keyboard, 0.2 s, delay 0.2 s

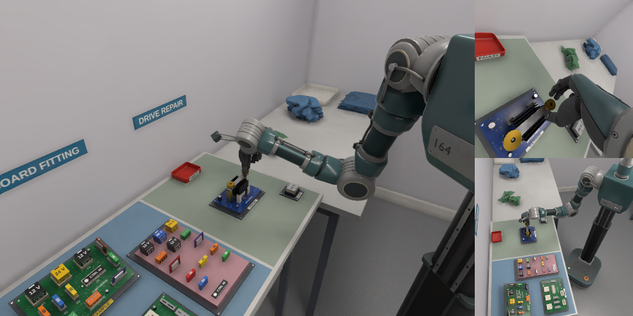R 33 578 850, -1 100 0, 10 0 99, 32, tips 15 23 124, 24 70 125, 6 70 126, -10 40 66, -21 39 60. Base. Camera 681, 0 53 85, 100 -1 0

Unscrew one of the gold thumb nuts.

> e2 x1
